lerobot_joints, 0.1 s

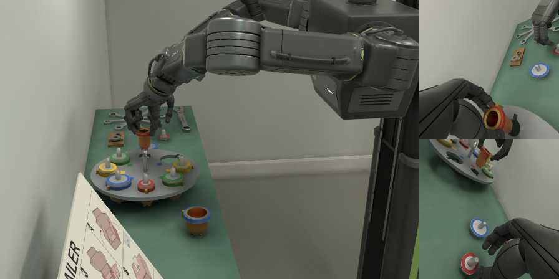R joints 98 76 -124 105 98 -28 -20, 480 -326 836, 0 0 -100, 76 65 0, 24, tips 12 21 104, 20 58 105, 5 58 105, -8 34 55, -18 32 50. L joints 101 12 -113 92 67 -44 59, 536 -84 909, 0 1 -100, -79 61 1, 31, tips 13 -17 104, 20 -61 105, 6 -61 105, -9 -35 47, -18 -35 43. Torso joints 685. Base. Camera 539 1175 1419, -12 -91 -39, -99 13 1
{"right_j1.pos": 98.4, "right_j2.pos": 75.6, "right_j3.pos": -124.2, "right_j4.pos": 105.1, "right_j5.pos": 97.8, "right_j6.pos": -28.3, "right_j7.pos": -19.6, "right_grip.pos": 30, "right_thumb_x.pos": 12.2, "right_thumb_y.pos": 21.2, "right_thumb_z.pos": 104.2, "right_index_x.pos": 19.8, "right_index_y.pos": 57.8, "right_index_z.pos": 104.9, "right_middle_x.pos": 5.3, "right_middle_y.pos": 57.8, "right_middle_z.pos": 105.0, "right_ring_x.pos": -8.0, "right_ring_y.pos": 33.9, "right_ring_z.pos": 55.0, "right_little_x.pos": -17.7, "right_little_y.pos": 32.4, "right_little_z.pos": 49.6, "left_j1.pos": 100.5, "left_j2.pos": 11.5, "left_j3.pos": -113.5, "left_j4.pos": 92.3, "left_j5.pos": 66.6, "left_j6.pos": -43.7, "left_j7.pos": 58.8, "left_grip.pos": 39, "left_thumb_x.pos": 12.8, "left_thumb_y.pos": -17.3, "left_thumb_z.pos": 104.4, "left_index_x.pos": 19.9, "left_index_y.pos": -60.5, "left_index_z.pos": 105.5, "left_middle_x.pos": 5.5, "left_middle_y.pos": -61.4, "left_middle_z.pos": 105.1, "left_ring_x.pos": -8.8, "left_ring_y.pos": -35.2, "left_ring_z.pos": 47.0, "left_little_x.pos": -18.3, "left_little_y.pos": -34.7, "left_little_z.pos": 42.6, "t1.pos": 685.1, "forward.pos": 0.0, "left.pos": 0.0, "turn_left.pos": 0.0}

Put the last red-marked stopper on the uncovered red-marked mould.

{"right_j1.pos": 98.4, "right_j2.pos": 75.7, "right_j3.pos": -124.2, "right_j4.pos": 105.2, "right_j5.pos": 97.7, "right_j6.pos": -28.4, "right_j7.pos": -19.5, "right_grip.pos": 30, "right_thumb_x.pos": 12.2, "right_thumb_y.pos": 21.3, "right_thumb_z.pos": 104.2, "right_index_x.pos": 19.8, "right_index_y.pos": 57.9, "right_index_z.pos": 104.9, "right_middle_x.pos": 5.2, "right_middle_y.pos": 57.9, "right_middle_z.pos": 105.0, "right_ring_x.pos": -8.0, "right_ring_y.pos": 33.9, "right_ring_z.pos": 55.2, "right_little_x.pos": -17.5, "right_little_y.pos": 32.4, "right_little_z.pos": 49.6, "left_j1.pos": 99.2, "left_j2.pos": 10.8, "left_j3.pos": -114.3, "left_j4.pos": 91.5, "left_j5.pos": 64.9, "left_j6.pos": -42.3, "left_j7.pos": 59.4, "left_grip.pos": 20, "left_thumb_x.pos": 13.7, "left_thumb_y.pos": -32.0, "left_thumb_z.pos": 101.4, "left_index_x.pos": 19.0, "left_index_y.pos": -53.1, "left_index_z.pos": 104.1, "left_middle_x.pos": 5.4, "left_middle_y.pos": -53.9, "left_middle_z.pos": 103.0, "left_ring_x.pos": -9.0, "left_ring_y.pos": -35.4, "left_ring_z.pos": 46.8, "left_little_x.pos": -17.9, "left_little_y.pos": -34.7, "left_little_z.pos": 42.5, "t1.pos": 684.8, "forward.pos": 0.0, "left.pos": 0.0, "turn_left.pos": 0.0}
